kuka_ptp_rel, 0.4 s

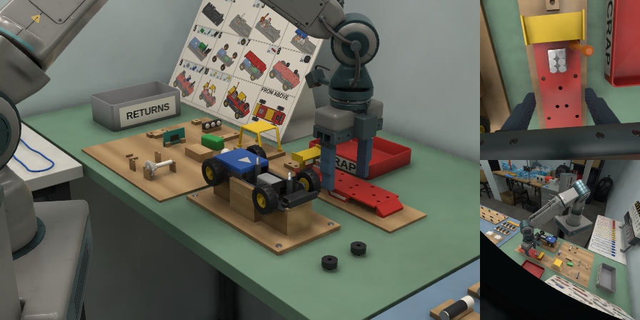R joints 46 48 -43 92 38 55 46, 209 -538 31, 0 0 -100, 53 -85 -1, 70. Torso joints 433. Base. Camera -752 -260 476, 92 -10 -39, -11 -99 -1

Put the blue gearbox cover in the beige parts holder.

PTP_REL {A1 -10.32, A2 -11.91, A3 -5.18, A4 11.98, A5 -5.47, A6 -0.72, A7 3.89}
GRIP(66.0)
